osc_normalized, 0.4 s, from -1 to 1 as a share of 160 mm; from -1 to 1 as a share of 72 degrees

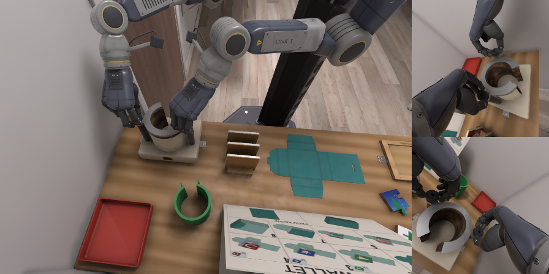R 614 -123 173, -1 0 -100, 69 72 0, 21, tips 15 30 124, 24 65 125, 6 66 125, -10 43 58, -22 42 52. L 521 -12 172, 0 0 -100, -99 13 0, 22, tips 15 -28 124, 21 -66 126, 4 -65 125, -13 -60 121, -27 -62 109. Base. Camera 704 263 640, -33 -37 -86, -72 69 -2

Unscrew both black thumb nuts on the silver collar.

[0.002, -0.001, -0.003, -0.006, 0.001, -0.283, 0.48, 0.003, -0.088, 0.020, 0.007, 0.062, 0.012, 0.001, 0.051, 0.012, 0.001, -0.006, 0.004, -0.002, -0.007, 0.008, -0.001, -0.001, -0.003, 0.000, 0.002, -0.296, 0.44, -0.012, 0.048, 0.006, 0.001, -0.026, 0.001, 0.000, -0.023, 0.002, 0.000, -0.019, 0.000, 0.000, -0.019, 0.000, 0.000, 0.000, 0.000]
